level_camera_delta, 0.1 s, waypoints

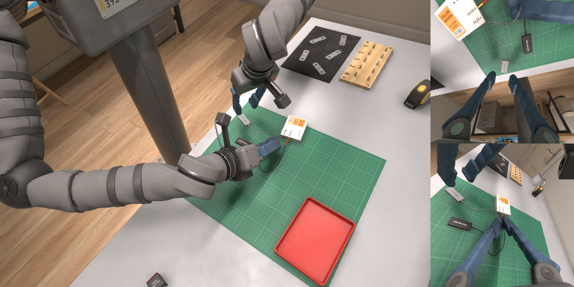R 80 548 382, 66 47 58, 71 -63 -30, 2. L 21 529 506, -15 95 27, -91 -2 -42, 32. Camera 594, -10 81 58, 99 12 0

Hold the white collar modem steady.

R500500500500500500498 L555494482468540506540
